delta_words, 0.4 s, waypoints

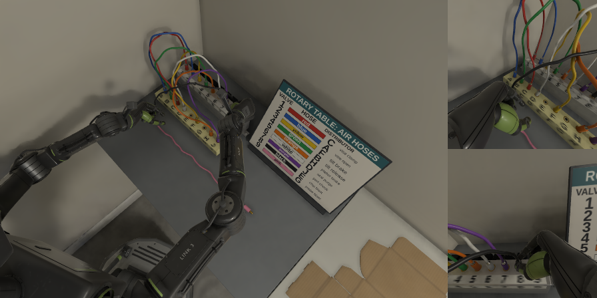R 55 908 602, -32 75 57, 88 1 48, 0, tips 15 36 125, 16 55 126, 7 44 70, -10 40 62, -22 39 56. L -224 934 555, 73 68 2, 18 -16 -97, 13, tips 14 -27 125, 15 -68 126, 6 -43 74, -10 -41 66, -21 -39 59. Base. Camera 1034, 1 91 42, 100 -1 0

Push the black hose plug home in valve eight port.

R down 21 near 3 tipaway 0 open 1t501508498i501492497m500500500r500501499l500501499 L right 0 tipaway 0 open 1t500500500i500500500m500500500r500500500l501500499 B500500500
